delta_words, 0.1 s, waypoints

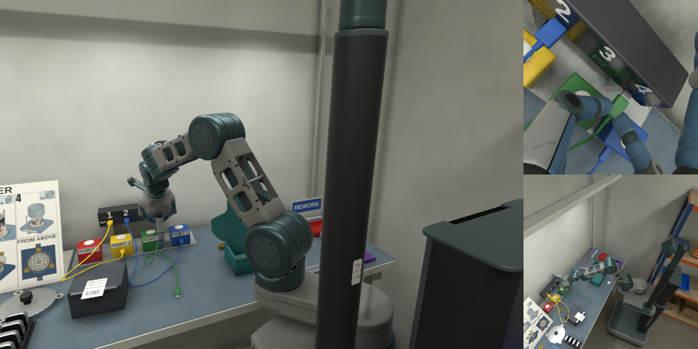R -356 435 968, -22 81 54, 92 -1 39, 8, tips 0 -11 157, 114 0 146, 0 16 158, -97 0 156. Base. Camera 543, 0 27 96, 100 0 0

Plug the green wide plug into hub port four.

R left 2 away 5 tipaway 0 close 8t500534475i500500500m500449452r499500500 B500500500
